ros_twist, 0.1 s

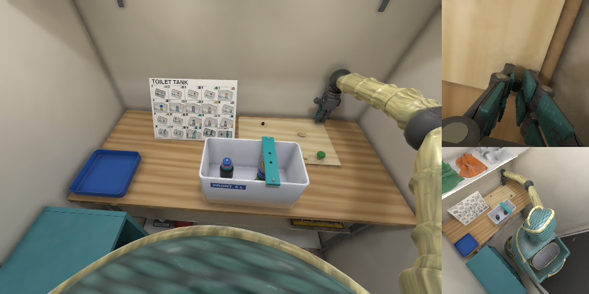R 1018 -307 49, 0 -1 -100, 99 15 0, 14. Base. Camera 127 19 702, 63 17 -75, 26 -97 0

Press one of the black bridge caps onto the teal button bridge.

twist: {linear: {x: -0.044, y: 0.024, z: 0.192}, angular: {x: 0.00, y: 0.00, z: -0.36}}
gripper: {position: 0.007}
cmd_vel: {linear: {x: 0.000, y: 0.000}, angular: {z: 0.00}}
